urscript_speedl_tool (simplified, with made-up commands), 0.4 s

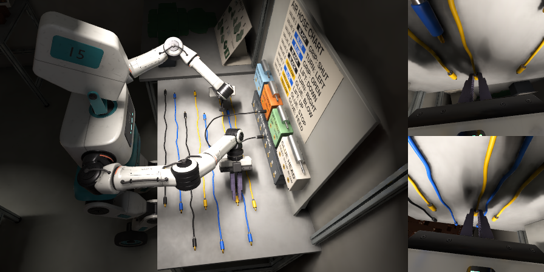R 139 1020 412, 7 71 -70, 100 0 9, 13. L 83 1020 1026, -6 71 70, -100 0 -9, 13. Base. Camera 1037, 0 82 58, 100 0 0

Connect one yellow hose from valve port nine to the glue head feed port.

right: speedl(in_tool([-0.012, 0.000, -0.015, 0.00, -0.01, 0.00]), a=5)
right: rq_move(254)
left: speedl(in_tool([-0.010, 0.002, -0.015, 0.00, 0.00, 0.00]), a=5)
left: rq_move(255)
set_base([0.000, 0.000, 0.000])
